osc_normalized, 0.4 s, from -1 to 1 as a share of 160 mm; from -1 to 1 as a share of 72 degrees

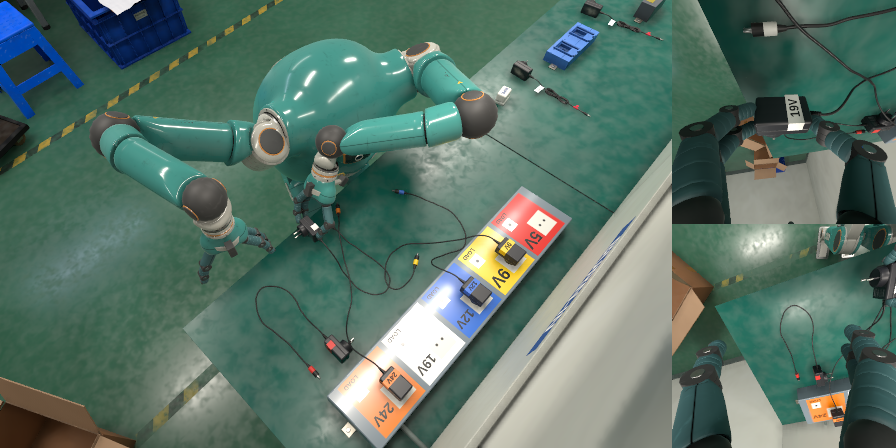R 336 -419 1001, 0 0 -100, 0 100 0, 126, tips 0 -75 146, 12 74 147, -12 74 147. L 280 -218 885, 20 -41 -89, 98 14 15, 54, tips 0 35 144, 12 -37 146, -12 -36 146. Base. Camera 801 -425 1841, -44 24 -86, 51 86 -3

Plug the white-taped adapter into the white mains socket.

[0.000, 0.000, 0.000, 0.000, 0.000, 0.000, -1.00, 0.000, 0.000, 0.000, 0.000, 0.000, 0.000, 0.000, 0.000, 0.000, 0.314, 0.090, 0.197, 0.166, -0.006, -0.328, 0.38, 0.000, 0.000, 0.000, 0.000, -0.005, 0.006, 0.000, 0.000, 0.000, 0.000, 0.000, 0.000]
